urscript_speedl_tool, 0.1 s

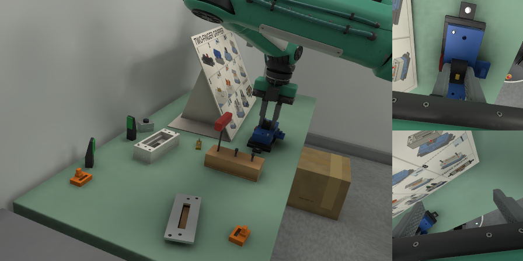R 240 188 1204, 0 100 0, 67 0 74, 110. L 247 361 914, -1 100 0, 92 1 -38, 23. Camera 1217, 5 41 91, 99 -12 0

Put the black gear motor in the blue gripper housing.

speedl(in_tool([0.000, 0.000, 0.000, 0.00, 0.00, 0.00]), a=5) # right
rq_move(0) # right
speedl(in_tool([0.000, 0.000, 0.000, 0.00, 0.00, 0.00]), a=5) # left
rq_move(109) # left
